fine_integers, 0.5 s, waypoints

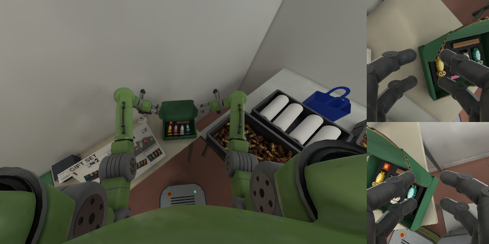R 594 -191 1015, 44 45 -77, 39 -87 -29, 27, tips 19 -22 146, 18 21 147, -18 22 146, -18 -22 147. L 599 144 1024, 34 -33 -88, -26 -93 25, 25, tips 19 20 146, 18 -21 146, -18 -21 146, -18 21 146. Base. Head -5 58. Camera 103 -7 1655, 53 -5 -85, -9 -100 0
59445,-19097,101537,-25991,-4275,-7592,2701,1881,-2154,14640,1842,2147,14655,-1842,2236,14617,-1842,-2178,14653,59888,14437,102363,27730,-3038,5501,2543,1854,2036,14638,1842,-2107,14606,-1842,-2071,14626,-1842,2103,14624,0,0,0,-873,10126

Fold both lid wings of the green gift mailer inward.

61467,-21427,98007,-22262,-12252,-8817,605,1880,-1953,14639,1842,2037,14623,-1842,2027,14584,-1842,-2024,14621,62148,18212,98621,23828,-11488,6359,2435,1854,2049,14637,1842,-2045,14679,-1842,-1980,14700,-1842,1995,14699,-8,-6,-4,-875,10126
